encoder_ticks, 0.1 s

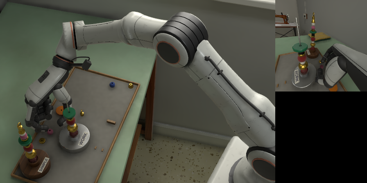R joints 6 50 76 30 83 -107, 669 137 32, -36 32 -88, 52 85 9, 13, tips 24 42 155, 25 91 157, 9 61 106, -14 57 94, -31 56 85. Torso joints 464. Base. Camera 102 588 1144, 30 -51 -80, -86 -52 0
2116,2620,2912,2391,2998,828,13,24,42,155,25,91,157,9,61,106,-14,57,94,-31,56,85,464,0,0,2048

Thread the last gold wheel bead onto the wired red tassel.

2114,2625,2907,2394,2994,830,13,25,42,154,25,92,156,8,62,106,-14,57,94,-29,56,85,464,0,0,2048
